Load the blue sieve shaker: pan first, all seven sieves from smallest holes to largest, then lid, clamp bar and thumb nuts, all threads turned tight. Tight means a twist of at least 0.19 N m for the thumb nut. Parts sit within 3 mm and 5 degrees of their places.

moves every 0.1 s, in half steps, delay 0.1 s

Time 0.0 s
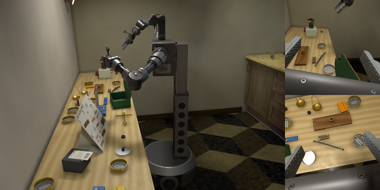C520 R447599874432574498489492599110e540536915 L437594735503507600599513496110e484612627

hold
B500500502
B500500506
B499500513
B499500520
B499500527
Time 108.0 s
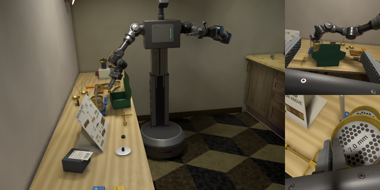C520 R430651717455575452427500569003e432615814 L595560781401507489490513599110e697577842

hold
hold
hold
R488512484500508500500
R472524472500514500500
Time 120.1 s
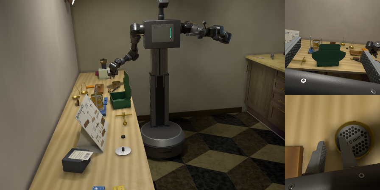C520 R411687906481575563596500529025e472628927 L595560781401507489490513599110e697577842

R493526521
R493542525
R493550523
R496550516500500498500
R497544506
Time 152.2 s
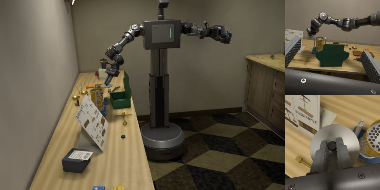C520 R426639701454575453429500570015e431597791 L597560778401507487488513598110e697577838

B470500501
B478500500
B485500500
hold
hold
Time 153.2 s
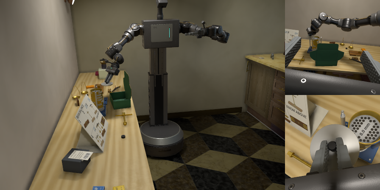C520 R425639713454575453429500570015e429597805 L595560789401507487488513598110e695577853

hold
hold
hold
hold
R481496506
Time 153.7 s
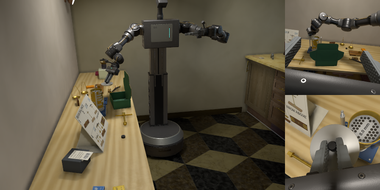C520 R425639713454575453429500570015e429597805 L595560789401507487488513598110e695577853

R460494511500502500500
R435496517500504500500
R420502524500506500500
R410510526500506500500
R418522523500506500500
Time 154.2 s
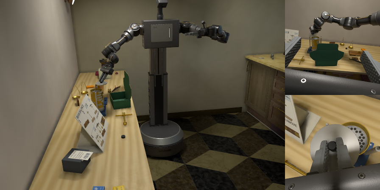C520 R411639717452575455431500573015e423595809 L595560789401507487488513598110e695577853

R441536516
R471546508500502500500
R492546503
R500536502
R502518500
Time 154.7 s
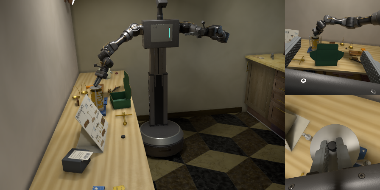C520 R400649719451575456433500574015e417595815 L595560789401507487488513598110e695577853

R500506502
hold
hold
R502502500
R502508498
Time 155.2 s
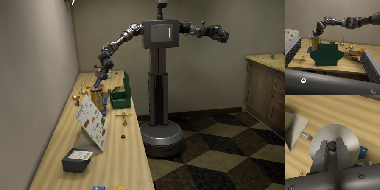C520 R400650720451575456433500574015e417596815 L595560789401507487488513598110e695577853

R502512498
R500512500
R500510502498500500500
R500508502
hold
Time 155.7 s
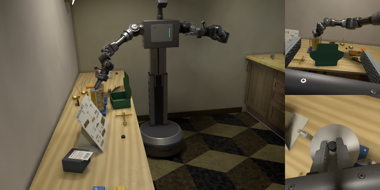C520 R401653719451575456433501574015e418596815 L595560789401507487488513598110e695577853

R500502500
hold
hold
R500500500500500500529
hold
hold
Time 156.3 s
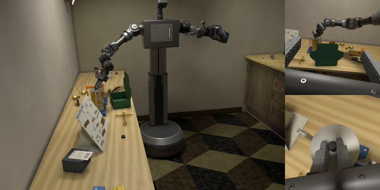C520 R401654720451575456433500574015e418597816 L595560789401507487488513598110e695577853

hold
hold
hold
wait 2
R500476500
R499454504500498500500
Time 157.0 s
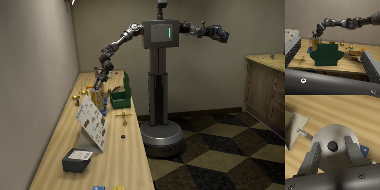C520 R401654720451575456433500574044e418597816 L595560789401507487488513598110e695577853

R498446528500486500500
R496458558500472502500
R490476585500464502500
R488494601500462500520
R489510614500462500500
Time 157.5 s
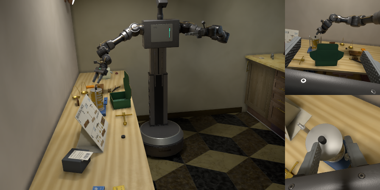C520 R400644732460574447420500560044e407592827 L596560789401507487488513598110e695577853

R491520614500464500500
R497532611500466500500
R504544607500466500500
R508558602500468500500
R511568596500468500500
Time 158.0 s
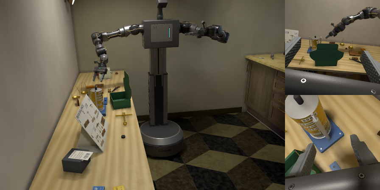C520 R398651760477574437406499534064e389571854 L595560790401507487488513598110e695577853

R514576591500468498500
R515578585500470500500
R517584583498472500500
R520582577498472500500
R521578571498474500500
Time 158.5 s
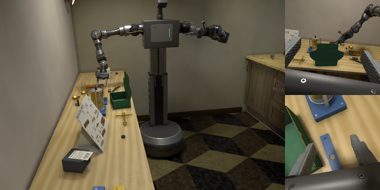C520 R402671783495574433400500508064e387565859 L595560789401507487488513598110e695577853

R518570561498478500500
R515560551500482500500
R511546538500486500500
R506524519500492500500
R503510508
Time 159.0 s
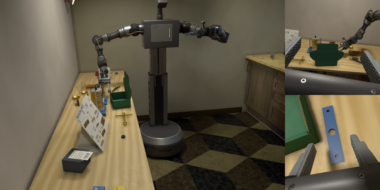C520 R406687796506573432400500491064e389577865 L595560789401507487488513598110e695577853

hold
R502500500500500500500
R500502498
R502514488
R505528480
R505546475
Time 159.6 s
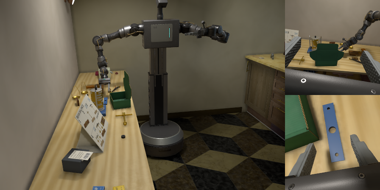C520 R407688796507573432401500490064e389580865 L595560790401507487488513598110e695577853

R503556476
R502558484
R501550494
R502538500
R500526502
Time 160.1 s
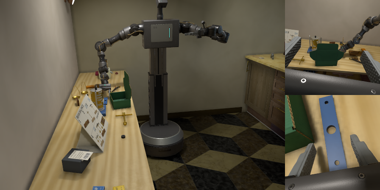C520 R408701791507573432401500490064e395594866 L595560789401507487488513598110e695577853

R500514502
hold
R500500500
R500500500500500500460
R500500500500500500460
R500500500500500500460
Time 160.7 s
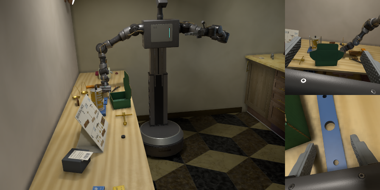C520 R408705791507573432401500490064e396598866 L595560789401507487488513598110e695577853

R500500500500500500460
R500500500500500500460
R500500500500500500467
hold
hold
R500476500
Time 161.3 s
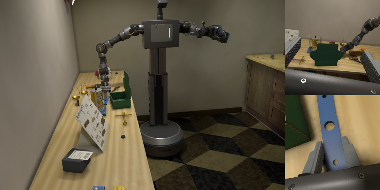C520 R408705791507573432401500490033e396598866 L595560789401507487488513598110e695577853

R500450498
R498418488
R497400477
R494390469
R495388465
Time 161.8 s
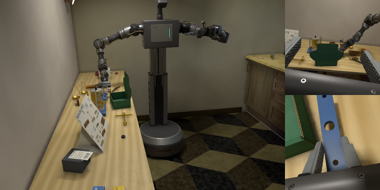C520 R407691789507573432400500490033e391584864 L595560789401507487488513598110e695577853

R495388465
R495388461
R496390457498498500500
R499392449
R504400438
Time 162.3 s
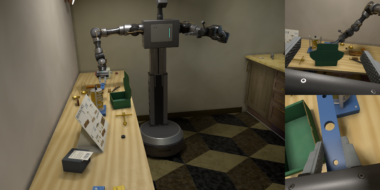C520 R405662779507573432401500490033e387558858 L595560789401507487488513598110e695577853

R510412427
R516434409
R518452397498498500500
R505466390
R489474389
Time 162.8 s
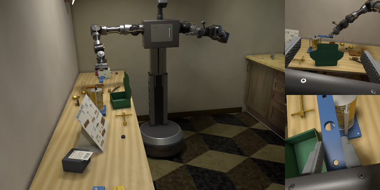C520 R408642759507573432401499489033e387555856 L596560790401507487488513598110e695577853

R470484391
R463492398500500500500
R466510421
R477528446
R485540476
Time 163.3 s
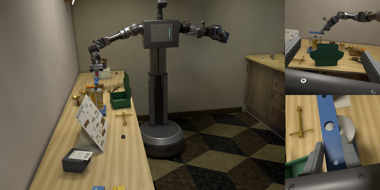C520 R402639733509573432401501488033e395583842 L595560789401507487488513598110e695577853

R491538493
R495524503
hold
hold
hold
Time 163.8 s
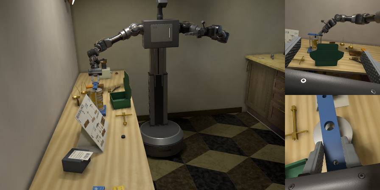C520 R400646729508573432401500488033e399587838 L595560789401507487488513598110e695577853

hold
R500500500
hold
R502502500500498500500
R502504500
